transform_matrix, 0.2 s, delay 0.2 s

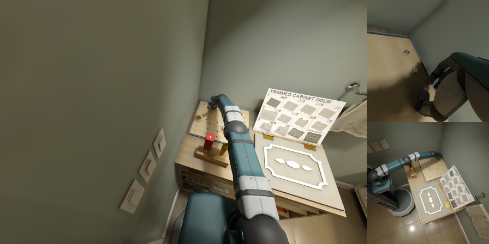R 853 179 20, 17 -12 -98, 91 41 10, 8, tips 18 30 106, 18 63 108, 7 43 74. Base. Camera 13 194 816, 60 18 -78, 28 -96 0
matrix: -0.386 0.907 0.167 0.853 0.905 0.408 -0.122 0.179 -0.179 0.104 -0.978 0.020; gripper: 0.008; thumb: 0.018 0.030 0.106; index: 0.018 0.063 0.108; middle: 0.007 0.043 0.074
base: 0.000 0.000 0.000

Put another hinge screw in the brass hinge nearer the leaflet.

matrix: -0.384 0.908 0.169 0.854 0.905 0.406 -0.124 0.179 -0.182 0.105 -0.978 0.017; gripper: 0.007; thumb: 0.018 0.033 0.106; index: 0.018 0.061 0.108; middle: 0.007 0.043 0.075
